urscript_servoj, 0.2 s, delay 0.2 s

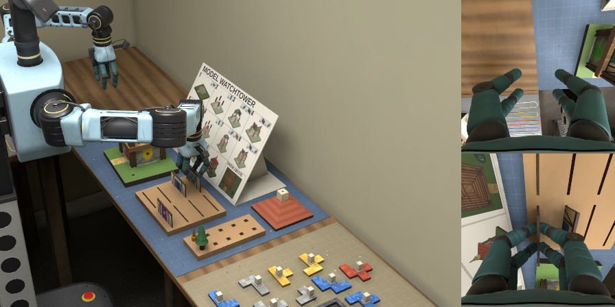R joints 95 37 -114 102 -90 69 57, 458 -139 58, 0 0 -100, -99 -12 0, 0, tips 19 -6 130, 19 7 130, -19 7 131, -19 -6 131. L joints 120 92 -113 136 -85 96 -43, 329 319 190, 0 0 -100, 5 -100 0, 50, tips 19 33 131, 19 -33 131, -19 -33 131, -19 33 131. Torso joints 691. Base. Camera -178 -1845 1305, 34 77 -54, 91 -41 0
servoj([1.6644, 0.6483, -1.9908, 1.7727, -1.5698, 1.1994, 0.9862]) # right
rq_move(255) # right
set_thumb([0.019, -0.006, 0.130]) # right
set_index([0.019, 0.007, 0.130]) # right
set_middle([-0.019, 0.007, 0.131]) # right
set_ring([-0.019, -0.006, 0.131]) # right
servoj([2.0929, 1.5974, -1.9663, 2.3693, -1.4887, 1.6677, -0.7439]) # left
rq_move(141) # left
set_thumb([0.019, 0.033, 0.131]) # left
set_index([0.019, -0.033, 0.131]) # left
set_middle([-0.019, -0.033, 0.131]) # left
set_ring([-0.019, 0.033, 0.131]) # left
set_torso([0.691])
set_base([0.000, 0.000, 0.0000])

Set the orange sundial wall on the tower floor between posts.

servoj([1.7744, 0.5283, -1.9056, 1.7140, -1.4257, 1.3198, 1.0295]) # right
set_thumb([0.019, 0.022, 0.110]) # right
set_index([0.019, -0.034, 0.093]) # right
set_middle([-0.019, -0.036, 0.091]) # right
set_ring([-0.019, 0.034, 0.093]) # right
servoj([2.0921, 1.5980, -1.9671, 2.3691, -1.4901, 1.6668, -0.7448]) # left
set_thumb([0.019, 0.033, 0.132]) # left
set_middle([-0.019, -0.032, 0.131]) # left
set_ring([-0.019, 0.032, 0.131]) # left
set_base([0.000, 0.000, 0.0002])
